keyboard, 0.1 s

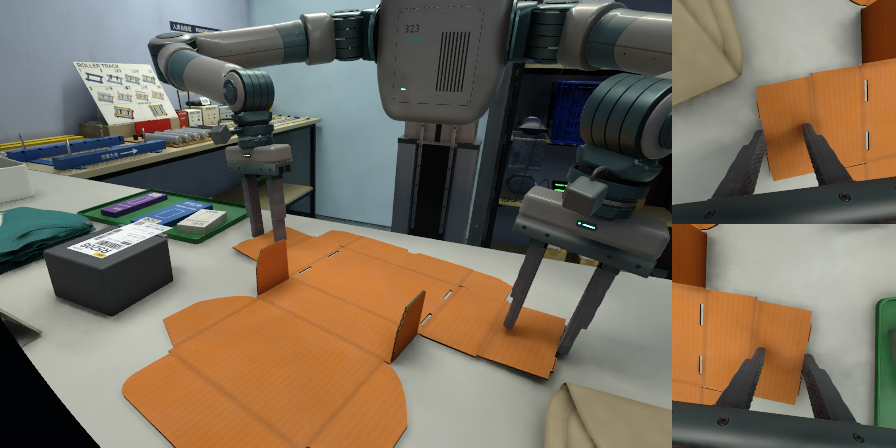R -124 288 671, 10 99 -8, -79 13 60, 51. L 257 287 386, -10 99 7, -79 -13 59, 51. Base. Camera 311, 1 37 93, 100 -2 0

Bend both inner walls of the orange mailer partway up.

R> d2 r7 s1 k1 l1 x1 L> a2 r7 w1 j1 x1
